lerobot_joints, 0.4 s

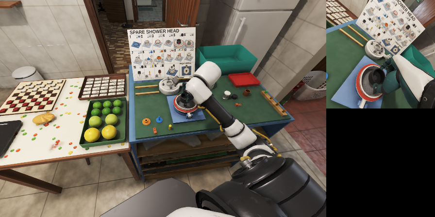R joints 10 44 126 27 -94 39, 449 -387 109, 0 0 -100, 94 -33 0, 31, tips 15 15 124, 15 77 125, 6 45 63, -10 42 56, -22 42 51. Torso joints 322. Base. Camera 85 -44 579, 56 -33 -76, -48 -87 2
{"j1.pos": 10.3, "j2.pos": 44.2, "j3.pos": 125.6, "j4.pos": 27.1, "j5.pos": -94.0, "j6.pos": 39.1, "grip.pos": 32, "thumb_x.pos": 14.9, "thumb_y.pos": 15.1, "thumb_z.pos": 124.1, "index_x.pos": 15.2, "index_y.pos": 76.5, "index_z.pos": 125.5, "middle_x.pos": 6.2, "middle_y.pos": 44.8, "middle_z.pos": 62.7, "ring_x.pos": -10.4, "ring_y.pos": 42.1, "ring_z.pos": 55.9, "little_x.pos": -21.9, "little_y.pos": 41.8, "little_z.pos": 51.1, "t1.pos": 322.5, "forward.pos": 0.0, "left.pos": 0.0, "turn_left.pos": 0.0}

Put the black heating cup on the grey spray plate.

{"j1.pos": 5.6, "j2.pos": 46.3, "j3.pos": 124.7, "j4.pos": 26.9, "j5.pos": -88.5, "j6.pos": 41.2, "grip.pos": 16, "thumb_x.pos": 15.7, "thumb_y.pos": 26.5, "thumb_z.pos": 122.8, "index_x.pos": 16.2, "index_y.pos": 64.9, "index_z.pos": 123.6, "middle_x.pos": 6.2, "middle_y.pos": 44.9, "middle_z.pos": 62.7, "ring_x.pos": -10.2, "ring_y.pos": 42.1, "ring_z.pos": 55.9, "little_x.pos": -21.5, "little_y.pos": 41.8, "little_z.pos": 51.0, "t1.pos": 322.5, "forward.pos": 0.0, "left.pos": 0.0, "turn_left.pos": 0.0}
